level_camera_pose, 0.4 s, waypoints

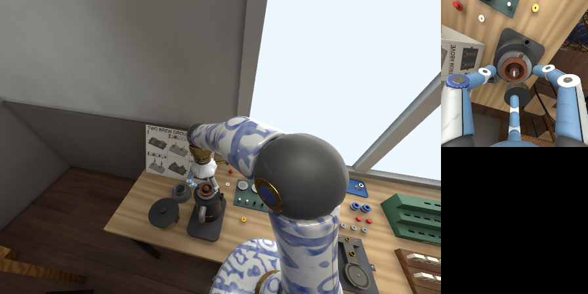R -58 566 354, 1 100 0, -32 0 -95, 72, tips 0 -44 147, 38 22 147, -38 22 147. Base. Camera 845, 0 71 70, 100 0 0
R485641338501600500468500405072t500500500i500500500m500500500 B500500500

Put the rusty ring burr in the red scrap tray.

R485652338501600500468500405072m500501500
